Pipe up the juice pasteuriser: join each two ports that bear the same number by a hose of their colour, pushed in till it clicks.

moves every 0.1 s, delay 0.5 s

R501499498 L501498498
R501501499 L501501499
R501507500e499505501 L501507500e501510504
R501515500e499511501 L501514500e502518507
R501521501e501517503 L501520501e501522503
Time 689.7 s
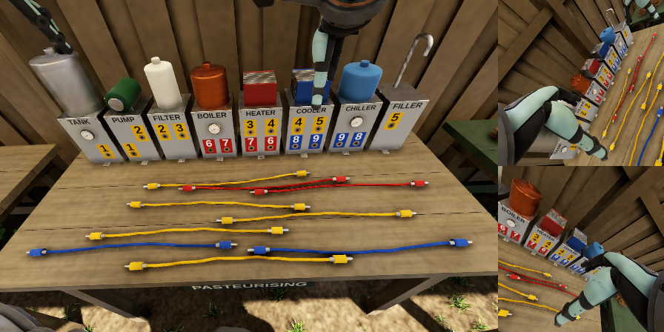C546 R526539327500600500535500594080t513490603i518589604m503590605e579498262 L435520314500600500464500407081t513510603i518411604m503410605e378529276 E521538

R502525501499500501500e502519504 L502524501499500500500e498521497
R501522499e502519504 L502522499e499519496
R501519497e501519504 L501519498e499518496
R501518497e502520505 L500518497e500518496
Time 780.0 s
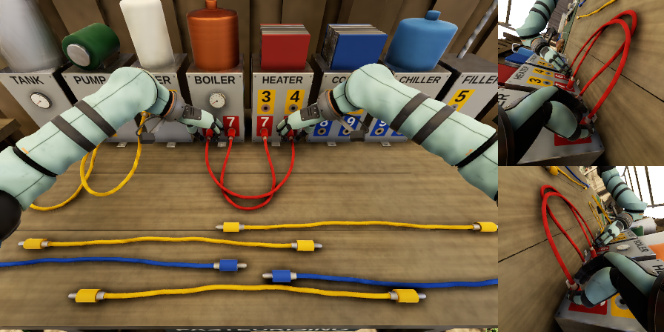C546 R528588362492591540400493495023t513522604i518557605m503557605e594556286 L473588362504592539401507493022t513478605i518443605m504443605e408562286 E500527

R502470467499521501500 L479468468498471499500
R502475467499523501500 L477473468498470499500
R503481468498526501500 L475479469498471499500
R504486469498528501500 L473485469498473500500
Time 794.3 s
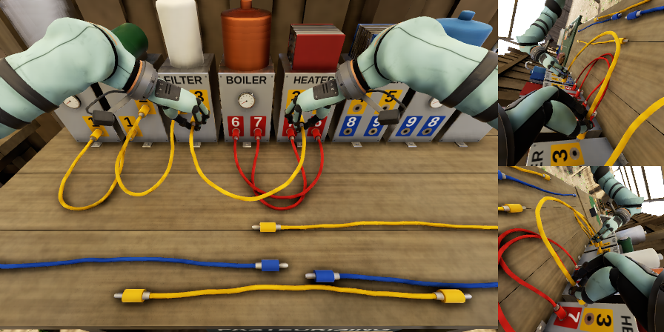C546 R528569348493593536400493501006t513528604i522544605m503550605e603540279 L470568348508592539400507503007t513471604i518454606m504450606e396546280 E500527

hold
R500499499
hold
L501498499
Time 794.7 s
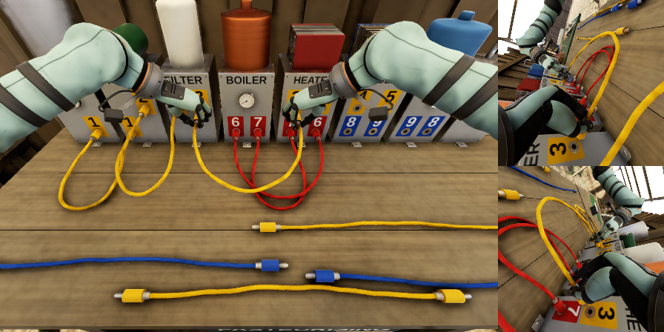C546 R528571353494593535400493501006t513528604i522544605m503550605e599543283 L470570353508592539400507503007t513471604i518454606m504450606e400548283 E500527

L501497499
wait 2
R500497504 L500499503
R500497508 L500499508
R500498509 L500498508
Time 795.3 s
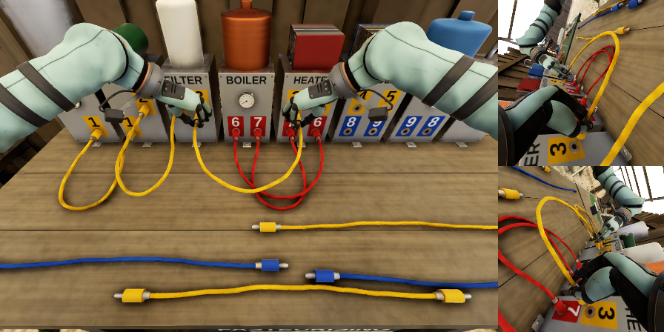C546 R528571353494593536400493501006t513528604i522544605m503550605e599543283 L471570353508592539400507503007t513471604i518454606m504450606e400548283 E500527

R501498507 L500498506
R500497505 L500498506
R500497505 L500498505
R500499506 L500499505
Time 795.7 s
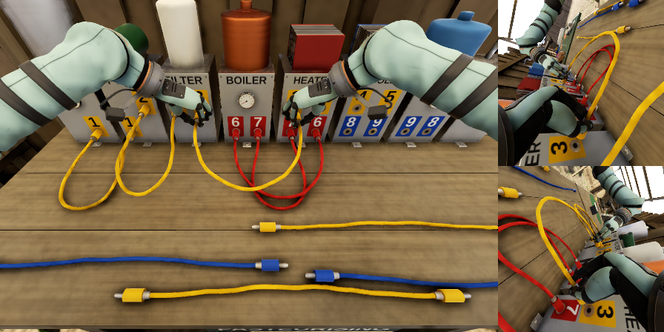C546 R528571355493593535400493500006t513528604i522544605m503550605e597543284 L471570355508592539400507503007t513471604i518454606m504450606e402548284 E500527

R500499506501501500500 L500500506501501500500
R500499504
L499501503
hold
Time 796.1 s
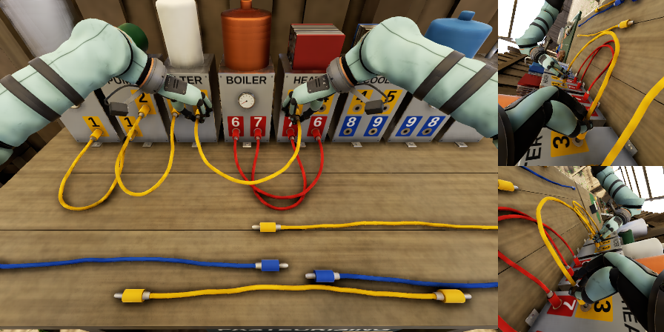C546 R528571358494593535400493501006t513528604i522544605m503550605e595543285 L471570358508592539400507503007t513471604i518454606m504450606e404548285 E500527

hold
hold
hold
R501499503t503527488i494484492m501491496 L499499503t502474488i498519491m500510495
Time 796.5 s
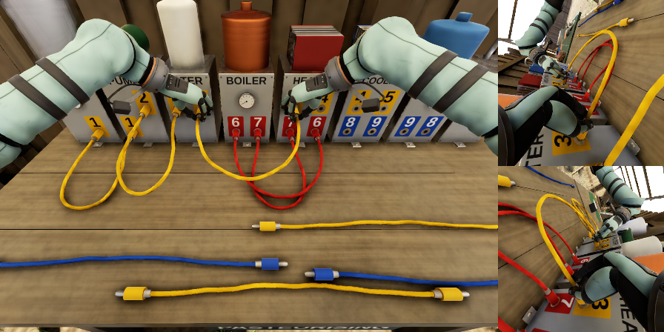C545 R528571360494593536400493501006t513528604i522544605m503550605e593544287 L471571360508591540400507505006t514471604i518454606m504450606e406549287 E500527

R501499506t503528487i494483492m501490496 L499500506t503472487i498520490m500511495
R501500508t503529486i494483491 L498500508
R502502511500500500500i496481490 L498502510t502472486
R503503513 L498503513
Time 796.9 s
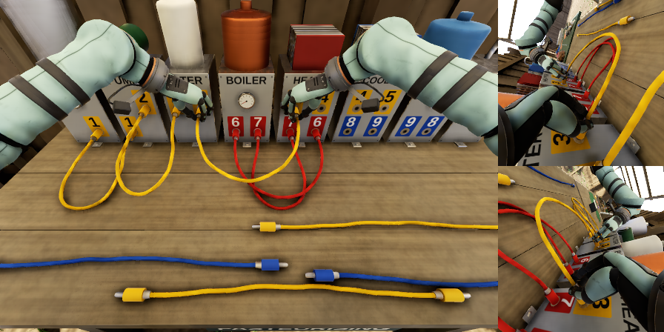C546 R528571360494593536400493501006t513528604i522544605m503550605e593544287 L470571360508591540400507505007t514471604i518454606m504450606e406549287 E500527

R503503514 L497504515
R502504515 L496504515
R503503513 L497504513
R503503511
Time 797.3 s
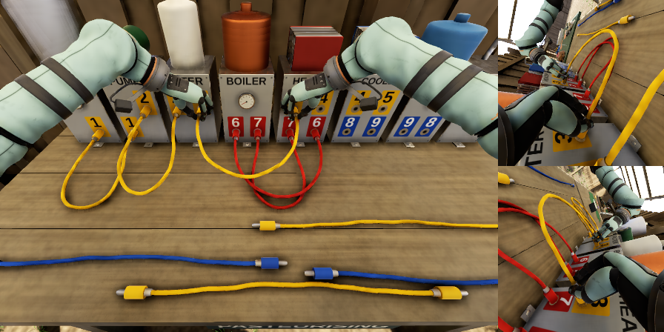C545 R528571363494593536400493501006t515530604i520546606m504550605e591545289 L470571363508591540400507505006t515470604i519454606m504450605e408550289 E500527

hold
hold
R502502505t498525489i498479491e503496499 L498502504t497476489i497520490m500511495
R501500500t497523490i498481491m499490496 L499500499t497478491i497519492m500510496
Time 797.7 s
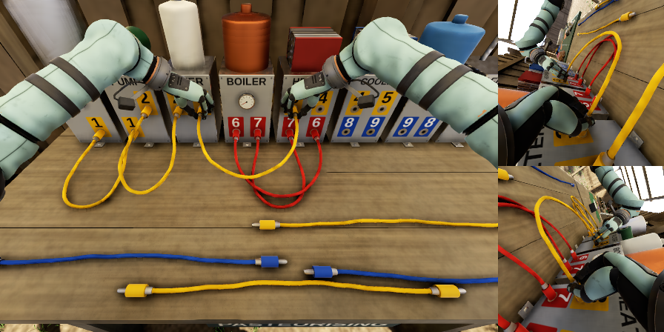C545 R529572366493593536400493500006t518530604i518547606m505551605e588546292 L470571366509591540400507505006t519469604i519453606m504450605e411550292 E500527

R500499497t498521491i498482492 L500499497t497479491i497518492
R500498496t498521491m499491496 L500498496t498480491i499517492m501509496
Rt499521492i499483493 Lt498480492i499517493
R501498497t499520492i497484493 L499498497i497516493
Rm501492497 Lt499481492
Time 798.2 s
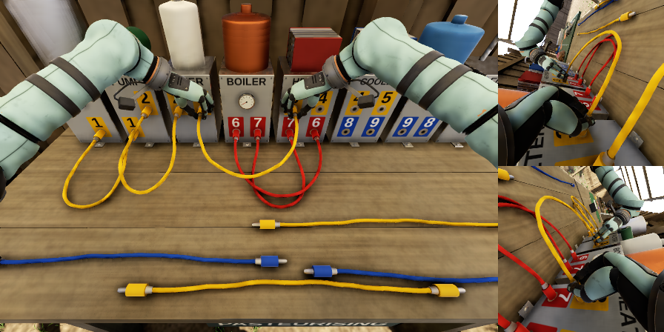C545 R529571365493593536400493500006t518530604i518547606m505551605e590544290 L470571365508591540400507505006t518469604i518453606m503450605e410550290 E500527

Lm501509497
R500498498 L500498498
hold
L500498498500500500500
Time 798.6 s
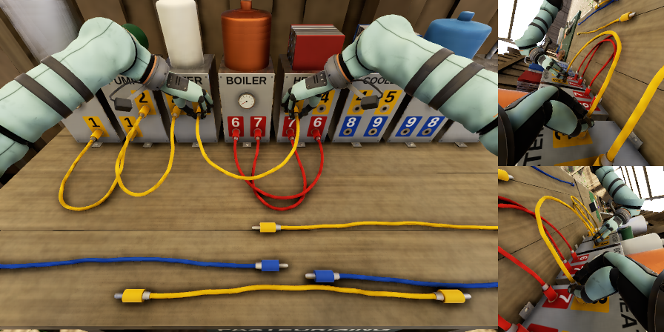C546 R529571362494593536400493501007t516529604i517547606m503550605e592543287 L470571362508591540400507505006t516470604i514453606m503450605e408549287 E500527

hold
Rt501520492 Lt500481492
Rt500515494i503487495m500494497 L499498498t500485495i503512495m501506497
R501497499t499504498i503497498m500500499 L499497499t499496499i503503498m500500499
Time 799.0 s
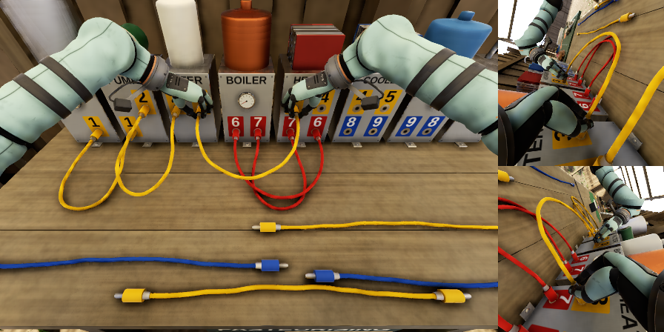C546 R529571362494593536400493501007t514529604i514547606m503551606e592543287 L470571362508591540400507505007t515470604i514453606m503450606e408549287 E500527

Rt499495500i502507499m500505500 Lt498505500i502493499m500495499
Rt498493500i501509499m500506500 Lt498508500i501491499m500494499
Rt498492500i501510499 Lt497508500i501490499m500494499
Rt499495500i501506500 L500499498i501494500m500497500
Rt500498500i500502500 Lt499502500i501498500
hold
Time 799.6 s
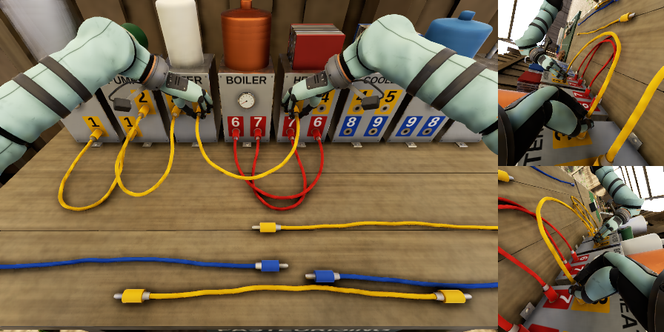C546 R529571362494593536400493501008t515529604i517548606m503552605e592543286 L470571362508591540400507505008t515471604i517452606m503449606e408549287 E500527

Lt500499500
R500498498 L500497498
R500497498 L500496498
R500495497 L500495498
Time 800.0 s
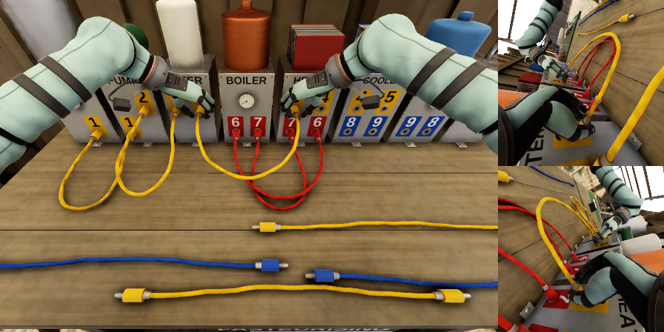C546 R529571362494593536400493501023t513522604i518557605m503557605e592543287 L470571362508591540400507505023t513479604i518442605m503443605e408549287 E500527

R500490495500501500500 L498490496500498500500
R500483492500502500500 L494484492500497500500
R498477483500505500500 L486478483500492500500
R494474473500508500500 L477474473499486500500
R489477466501513500500 L468476466499480499500
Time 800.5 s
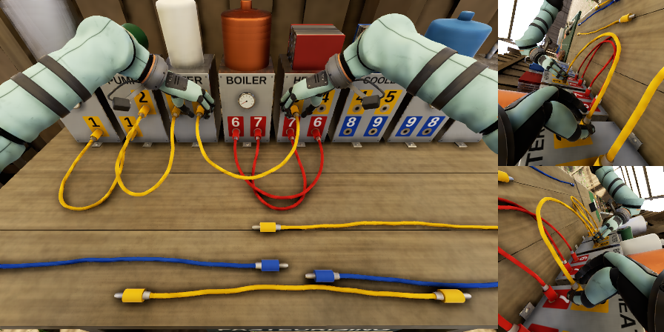C546 R529570362494593536400493501023t513521604i518557605m503557606e592543287 L470570362508591540400507505023t513478604i518443605m503443605e407549287 E500527

R486483462500517500500 L461482462499475499500
R485489462499520500500 L457489462499473499500
R485494464499523501500 L456495464498472499500
R486498468500526501500 L457499467498472499500
